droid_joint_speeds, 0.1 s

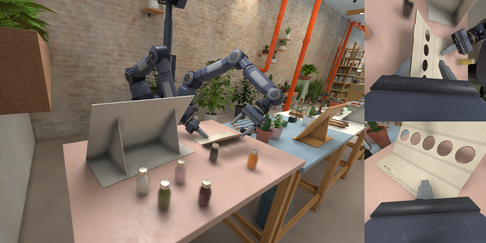R joints -43 79 -5 93 145 35 5, 409 285 17, 25 81 -53, 96 -29 0, 0. L joints 39 49 1 60 15 84 89, 494 422 110, 0 -64 -77, -76 -50 42, 72. Torso joints 583. Base. Camera 1294 115 403, -94 3 -33, 0 100 9

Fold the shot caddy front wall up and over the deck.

[0.00, 0.00, 0.00, 0.00, 0.00, 0.00, 0.00, 1.00, -0.02, -0.79, 0.02, 1.05, 0.01, -0.51, -0.21, 0.34, 0.000, 0.000, 0.000, 0.00]
